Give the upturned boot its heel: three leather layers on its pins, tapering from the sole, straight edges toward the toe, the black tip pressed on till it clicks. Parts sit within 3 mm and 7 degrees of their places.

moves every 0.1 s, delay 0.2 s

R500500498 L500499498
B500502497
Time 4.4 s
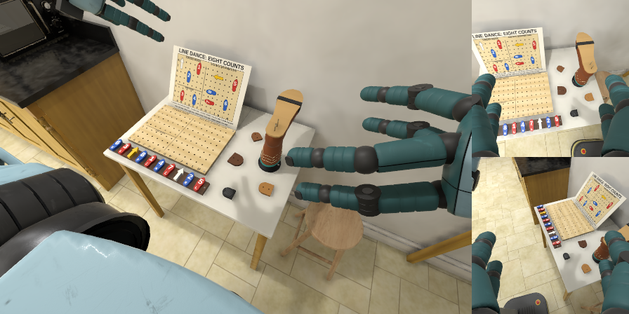C553 R528539286439550561572504569112t519434631i519566631m481566631r481434631e618558228 L453543367545568559581498441112t519566631i519434631m481434631r481566631e395564298

B498507490
B496515480
R498499499 L498500499 B495523469
B495530459
B493536451
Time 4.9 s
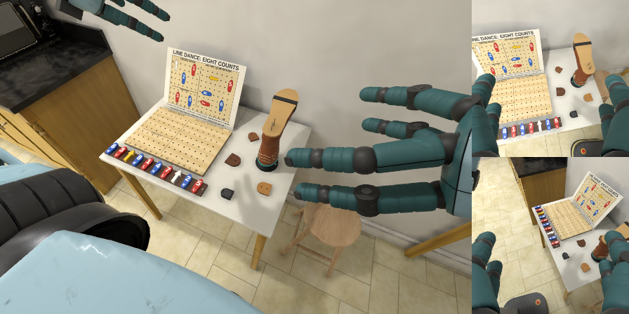C553 R528540286439550561572504569112t519434631i519566631m481566631r481434631e616558228 L453542367545568559581498441112t519566631i519434631m481434631r481566631e394564298

B492541443
B492546436
B492551430
B491555426
B490557422
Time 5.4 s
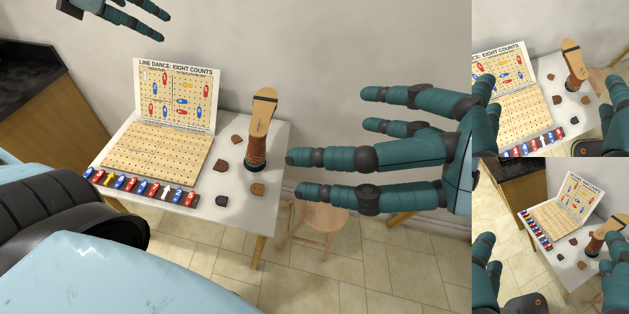C553 R528539286439550561572504569112t519434631i519566631m481566631r481434631e617558228 L453543367545568559581498441112t519566631i519434631m481434631r481566631e395564299

B490558420
B491558420
B491558421
B491557423
B491554426
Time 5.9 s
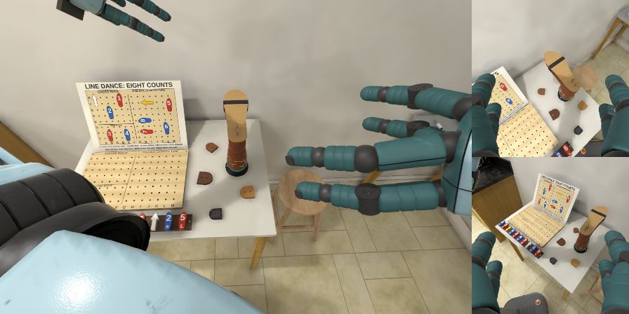C553 R529539286439551561572503569112t519434631i519566631m481566631r481434631e618558228 L453543367545568559581498441112t519566631i519434631m481434631r481566631e396564299

B491550431
B492546437
B493540444
B493534452
B494528461
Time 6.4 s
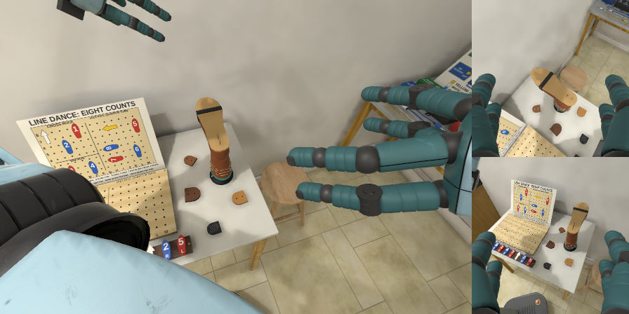C553 R529539286439551561572503569112t519434631i519566631m481566631r481434631e619558227 L454543367545568559581498441112t519566631i519434631m481434631r481566631e396564298

B496521471
B497514481
hold
hold
hold
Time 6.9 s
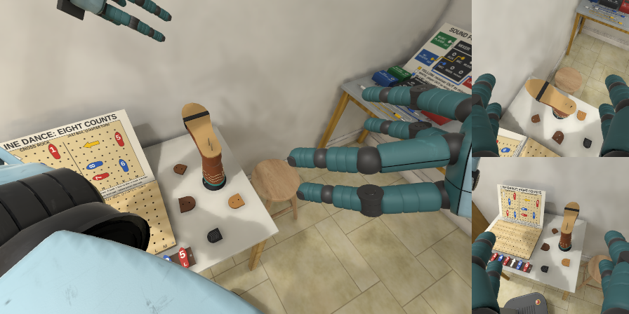C553 R529539286439551561572504569112t519434631i519566631m481566631r481434631e619558227 L454543367545568558581498441112t519566631i519434631m481434631r481566631e396563297

hold
hold
hold
L498501499
L497507501498498498500
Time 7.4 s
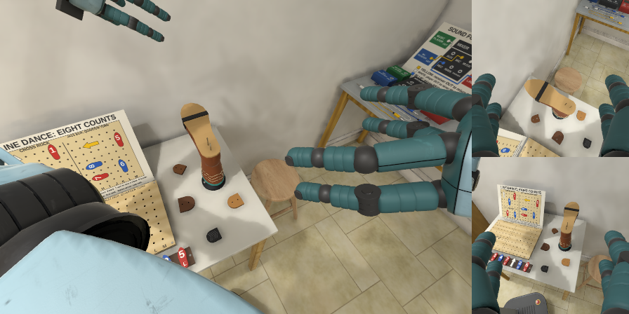C553 R528539286439551561572504569112t519434631i519566631m481566631r481434631e617558228 L453543367545568559581498441112t519566631i519434631m481434631r481566631e395564298

L493521507493495495500
L485543514487491491500
L476569520480486487500
L467600520473480484500
L461633513468473486500e505546465
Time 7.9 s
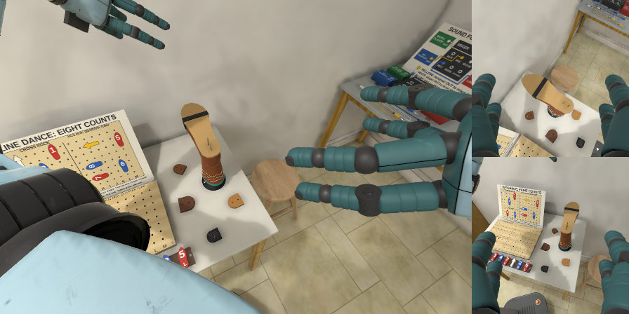C553 R528539286439550561572504569112t519434631i519566631m481566631r481434631e617558228 L449555371546571554584483449112t519566631i519434631m481434631r481566631e395569295

L458656501469469498500e508547461
L460663485474469513500e510542461
L463655472480472524500e512537461
L465640465487472527500e516535461
L470623464495472526500e522536461
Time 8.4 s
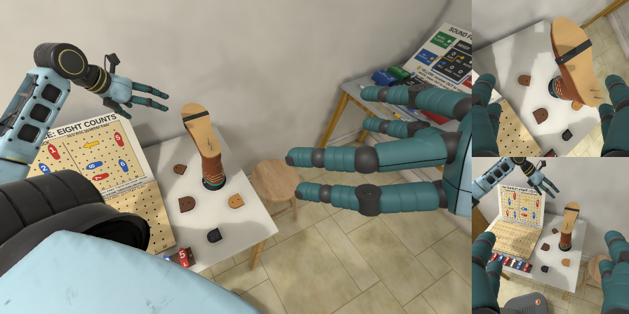C553 R529539286439551561572504569112t519434631i519566631m481566631r481434631e618558227 L432616371527589538596472497112t519566631i519434631m481434631r481566631e399587279

L480609464502473523500e527536460
L495595463508478520500e532535460
L513580463511484516500e535532461
L530566464513491513500e537528463
L544552466514496509500e537524466
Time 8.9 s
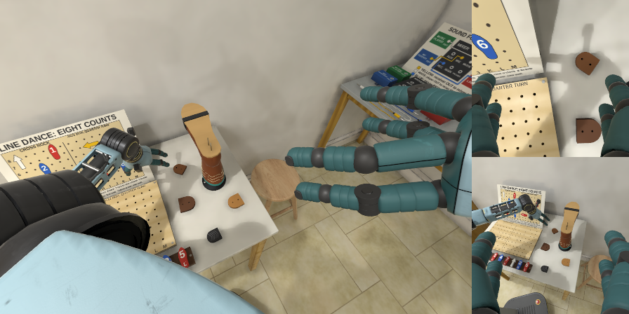C553 R528539286439551561572504569112t519434631i519566631m481566631r481434631e618558228 L424663357485591540595502532112t519566631i519434631m481434631r481566631e409602263

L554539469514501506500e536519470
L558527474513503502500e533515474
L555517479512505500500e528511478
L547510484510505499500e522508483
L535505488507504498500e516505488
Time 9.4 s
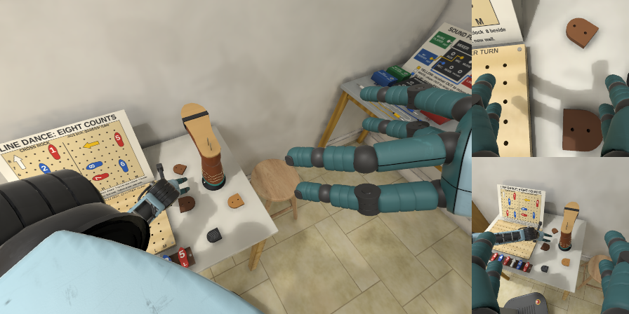C553 R528540286439551561572504569112t519434631i519566631m481566631r481434631e617558228 L441679347477581554594504534112t519566631i519434631m481434631r481566631e421609253

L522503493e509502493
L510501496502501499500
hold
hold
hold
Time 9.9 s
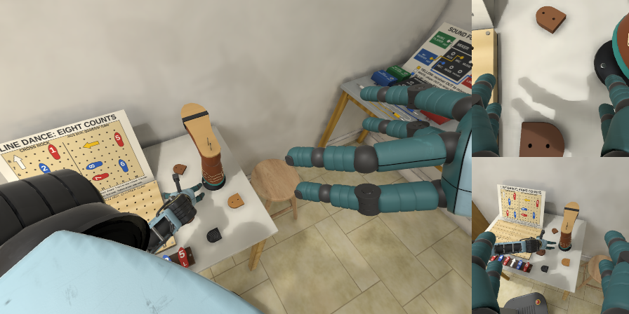C553 R528540286439550561572504569112t519434631i519566631m481566631r481434631e617558228 L453681343480577561595500531112t519566631i519434631m481434631r481566631e428611248

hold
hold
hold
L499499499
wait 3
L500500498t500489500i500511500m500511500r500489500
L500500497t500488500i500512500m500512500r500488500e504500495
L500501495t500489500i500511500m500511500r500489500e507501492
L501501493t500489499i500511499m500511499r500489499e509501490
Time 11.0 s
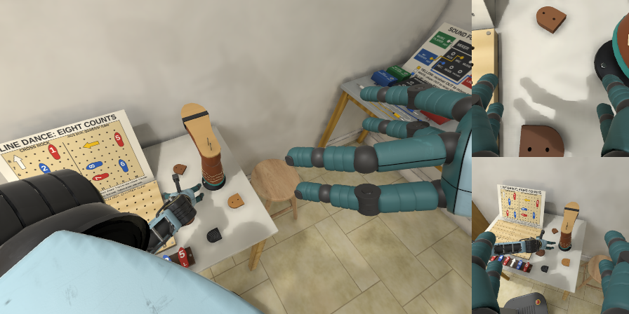C553 R528540286439550561572504569112t519434631i519566631m481566631r481434631e617558228 L453681343480577561595500531099t519557632i519442632m481442632r481558632e428611248

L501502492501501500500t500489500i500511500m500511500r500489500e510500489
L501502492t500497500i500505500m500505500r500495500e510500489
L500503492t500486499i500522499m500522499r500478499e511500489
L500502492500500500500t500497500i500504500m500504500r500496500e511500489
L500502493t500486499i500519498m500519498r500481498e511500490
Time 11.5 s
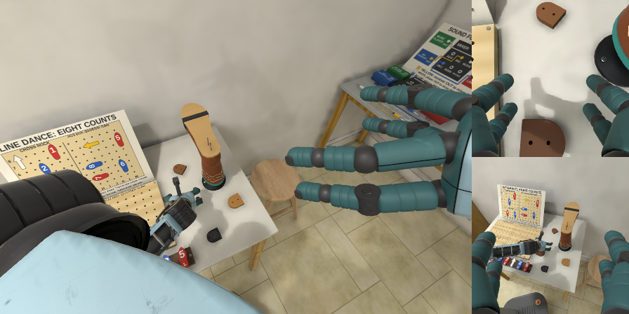C553 R528540286439550561572504569112t519434631i519566631m481566631r481434631e617558228 L454682340481576562595500530070t519544631i519457632m481457631r481543631e432611243

L501502493t500505500i500493500m500493500r500507500e511500490
L500502493e511499490
L500502492e511499490
L500502492e510499491
L501502492e507499492
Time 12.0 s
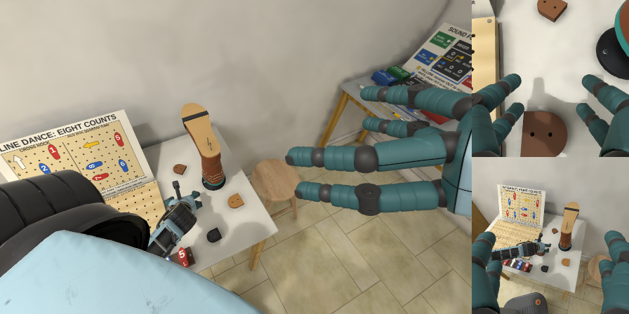C553 R528539286439550561572504569112t519434631i519566631m481566631r481434631e617558228 L454682338481577561595500530069t519543631i519458631m481458631r481542631e436611239

L501502493500501500500e504498494
L500502493
L500503492
L500503492
L500502492
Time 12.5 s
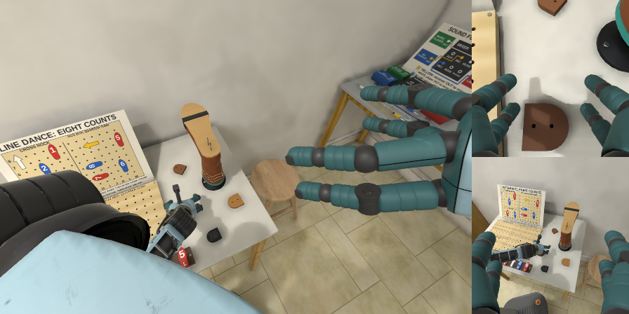C553 R528539286439550561572504569112t519434631i519566631m481566631r481434631e617558228 L454683335481577562596500529071t519544631i519456631m481456631r481544631e438610237

L500502493
L500502493
L501503493
L500503493
L500504493
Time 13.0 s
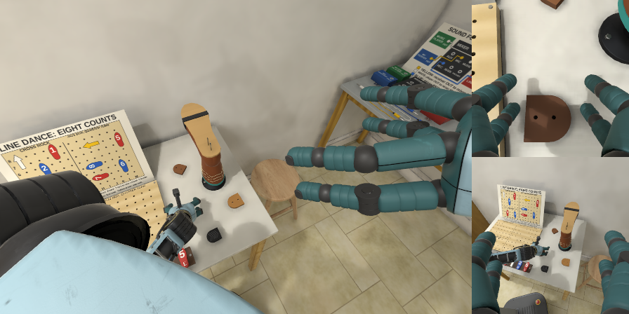C553 R529540286439550561572504569112t519434631i519566631m481566631r481434631e617558228 L455685332481577562596500529071t519544631i519456631m481456631r481544631e439609234

L500505494
L500506496
L500506498
L499505499
L499504499
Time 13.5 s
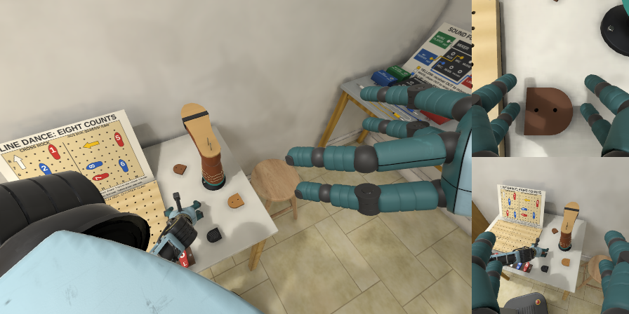C553 R529540286439550561572504569112t519434631i519566631m481566631r481434631e617558228 L455687330481577562596500529071t519544631i519456631m481456631r481544631e440609233

L499504499
L500504499
L500504500
L500503500
L499503500
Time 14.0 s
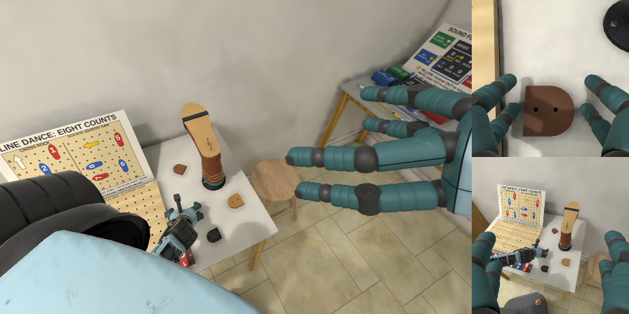C553 R529540286439550561572504569112t519434631i519566631m481566631r481434631e617558228 L455689330481577561596500529071t519544631i519456631m481456631r481544631e441609234

L499500499
hold
hold
hold
hold
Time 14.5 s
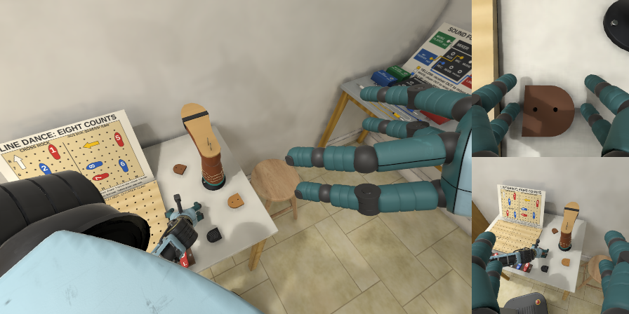C553 R529540286439550561572504569112t519434631i519566631m481566631r481434631e617558228 L455689330481577562596500529071t519544631i519456631m481456631r481544631e441609234

hold
Lt500495501i500504500m500504500r500496500
Lt500495500
Lt500495500i500504500m500505500
Lt500496500i500505500m500505500r500495500
Lt500497500m500505500r500495500
Lr500495500
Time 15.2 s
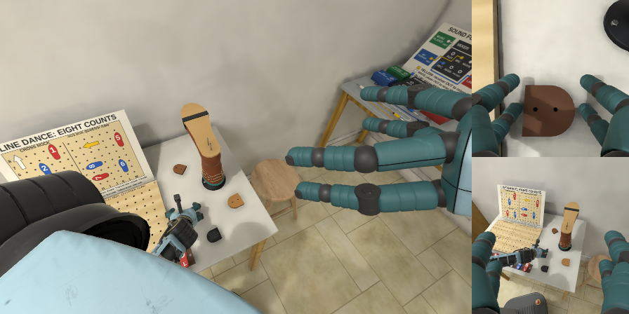C553 R528540286439550561572504569112t519434631i519566631m481566631r481434631e617558228 L455689330481577561596500529061t519538631i519461631m481460631r481541631e441609234

Lt500497500i500504500m500504500
Lt500493499i500510499m500510499r500490499
L499499500501501500500t500489498i500516497m500517497r500484497
L499490501501506500500t500502500i500498500m500501500r500498500
L498477501500513500500m500501500
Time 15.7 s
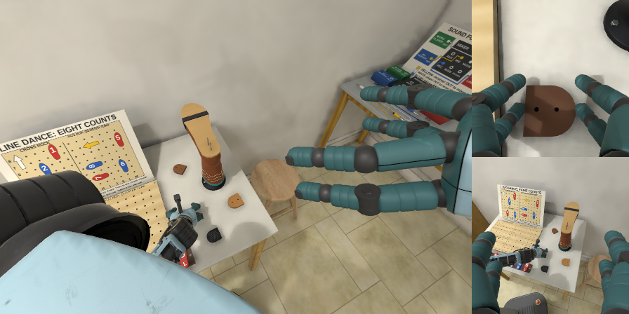C553 R528540286439550561572504569112t519434631i519566631m481566631r481434631e617558228 L455689330481577562596500529042t519530630i519471631m481464631r481536631e441609234

L497460504500522500500
L497446507500529500500e423469513
L498436512500534500500r500497500e410457528
L500432515500537500500m500503500e407445544
L503431518500538500500r500496500
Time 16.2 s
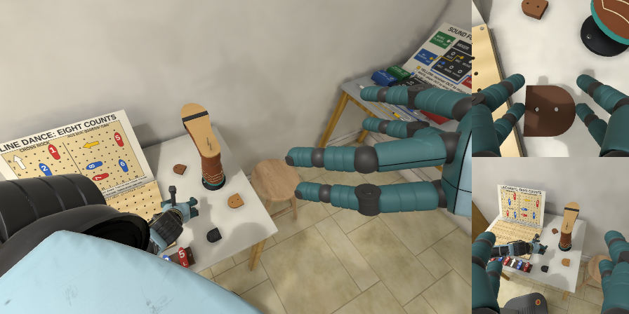C553 R528539286439550561572504569112t519434631i519566631m481566631r481434631e617558228 L454672333500576565600501499054t519535631i519465631m481463631r481538631e418600236

L506432520499538500500e431431559
L510433523499537500500e455445545
L512433525499537499500m500504500r500496500e476464531
L514433529500536499500e486478529
L517434532501536499500e492489535
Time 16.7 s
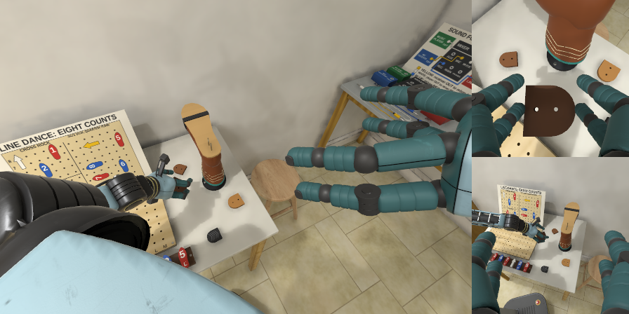C553 R529540286439550561572504569112t519434631i519566631m481566631r481434631e618558228 L456648340529577557589501454055t519535631i519465631m481463631r481537631e394580253

L522439536501535499500m500505500r500495499e499503546
L526445539501534499500e506513555
L529458536501528499500e511517555
L529473529501520499500m500506499e512511549
L521486517501512499500e509505533
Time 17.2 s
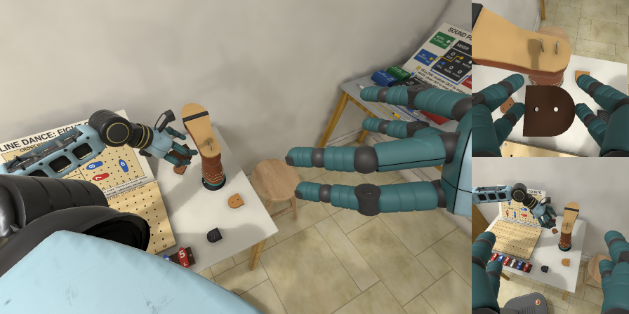C553 R529540286439551561572504569112t519434631i519566631m481566631r481434631e618558228 L465622356554577533552500415055t519535631i519464631m481463631r481537631e392578274

L511493507r500495500
hold
Lr500494500
hold
Lm500506500
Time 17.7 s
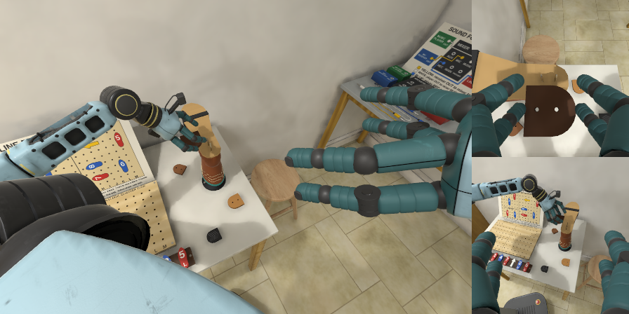C553 R528540286439551561572504569112t519434631i519566631m481566631r481434631e617558228 L470618360558577528543500410055t519535631i519464631m481464631r481537631e394579282

Lr500493500
hold
L501499498m500507499r500493499
hold
L501499498r500493499
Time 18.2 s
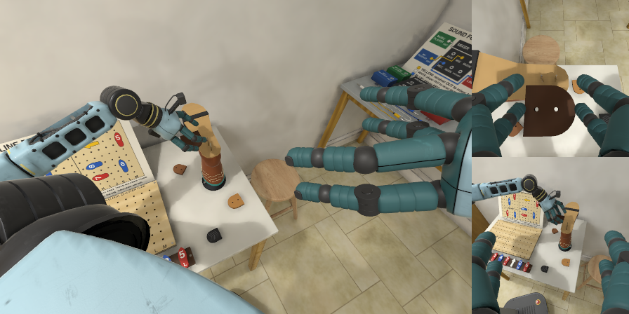C553 R528540286439551561572504569112t519434631i519566631m481566631r481434631e617558228 L471619360558576528543500410055t519535631i519464631m481463631r481537631e394579282

hold
hold
L509501502r500492499
L518503506m500508499
L526505510
L528506511
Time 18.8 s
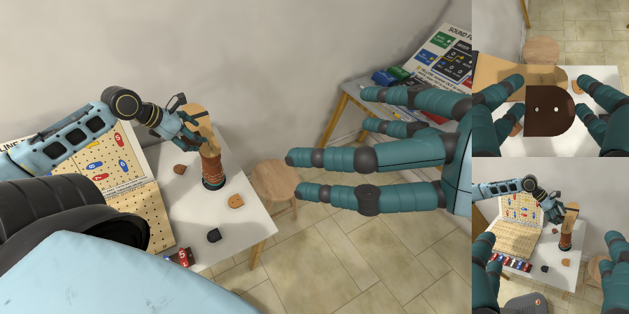C553 R528540286439551561572504569112t519434631i519566631m481566631r481434631e618558228 L472619361558576528543500410055t519535631i519464631m481463631r481536631e395578285

L524507509
L518506507r500492499
L510504503
hold
Lr500491499
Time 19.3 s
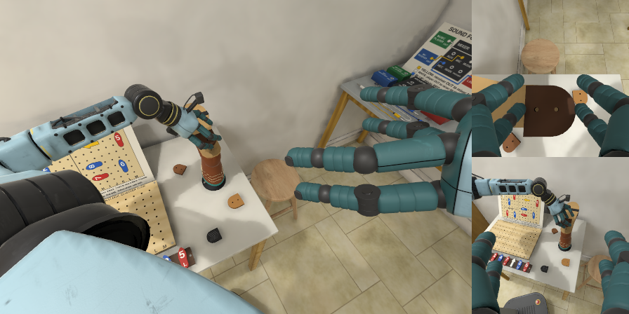C553 R528540286439551561572504569112t519434631i519566631m481566631r481434631e617558227 L482622365558577528543500410055t519535631i519464631m481464631r481536631e397573295

L501499499m500509500
hold
hold
Lm500509499
hold
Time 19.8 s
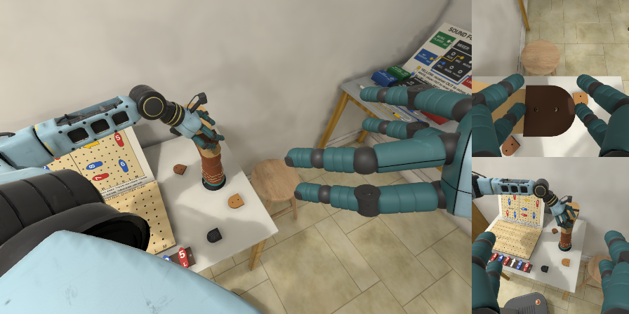C553 R528540286439551561572504569112t519434631i519566631m481566631r481434631e617558228 L483622365558576528543500410055t519535631i519464631m481464631r481536631e397573296

L499499498500501500500
L499500498
L499501498m500509499r500490499
L500503498
L500504498m500510498
L500505499
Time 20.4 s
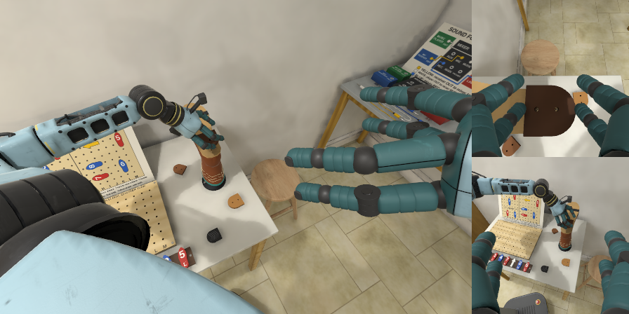C553 R528540286439551561572504569112t519434631i519566631m481566631r481434631e617558228 L483623365558576527542500409055t519535631i519464631m481464631r481536631e397573295

L500506499
L500506499e500496503
L500506498
L500506498m500510499r500489499
L500505498
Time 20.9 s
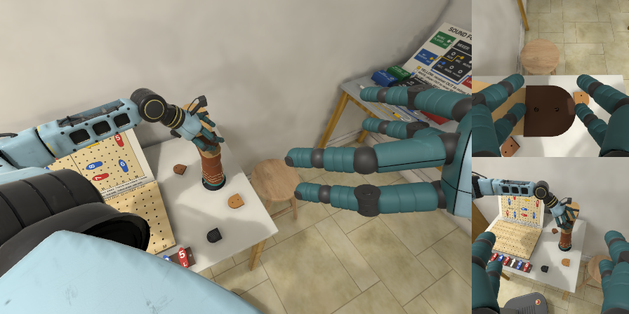C553 R528540286439551561572504569112t519434631i519566631m481566631r481434631e617558228 L483625365558576527542500409055t519535631i519464631m481464631r481536631e397573296

L500505498
L500505498
L500506498
L500506499
L500506499
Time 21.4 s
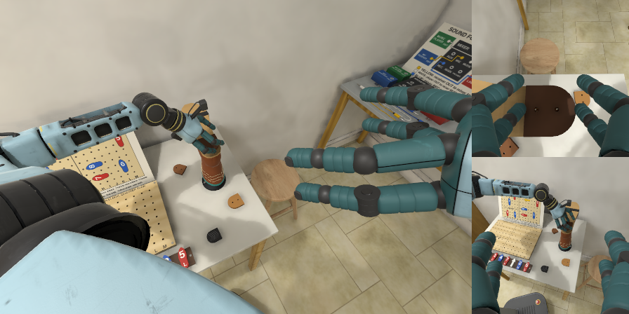C553 R528540286439551561572504569112t519434631i519566631m481566631r481434631e617558228 L483628365558576527542500409055t519535631i519464631m481464631r481536631e397573296

L500505498
L500505498
L500505498m500511499r500488499
L500504499
L500503499
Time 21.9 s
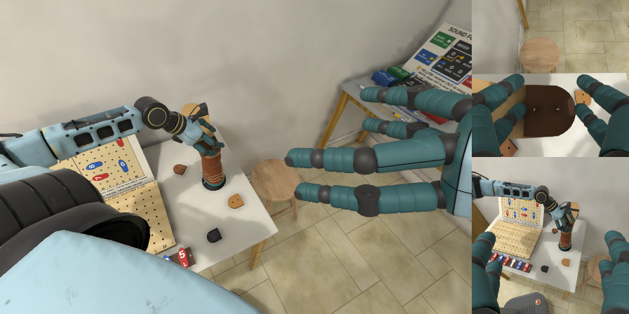C553 R528540286439551561572504569112t519434631i519566631m481566631r481434631e617558228 L483631365558576527542500409055t519535631i519464631m481464631r481536631e398574296

L500503499
L500503498
L500503498
hold
L500499499
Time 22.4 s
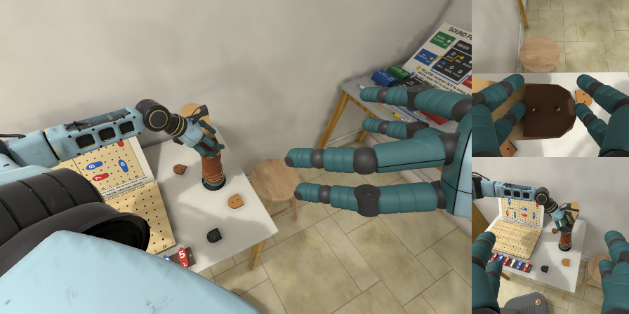C553 R528540286439551561572504569112t519434631i519566631m481566631r481434631e617558228 L482632366558576528542500409055t519535631i519464631m481464631r481536631e398574297

hold
L500499499m500512499
hold
Lr500488498
hold
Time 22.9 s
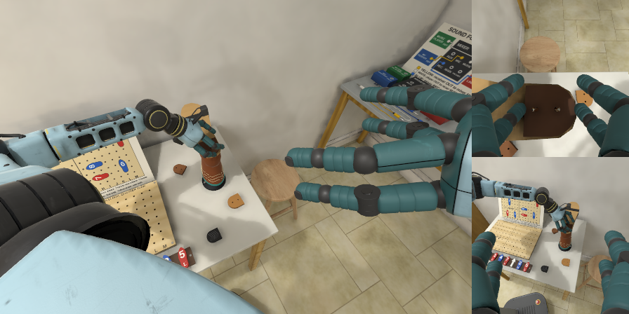C553 R528540286439551561572504569112t519434631i519566631m481566631r481434631e617558228 L482632366558577528542501409055t519535631i519464631m481464631r481536631e398574297

Lt500507500i500493500m500504500r500495499
L500499498m500503501r500497500
Lt500506500m500502501r500498500
Lm500501501r500498500
Lm500499500r500499500
Li500499500r500500499
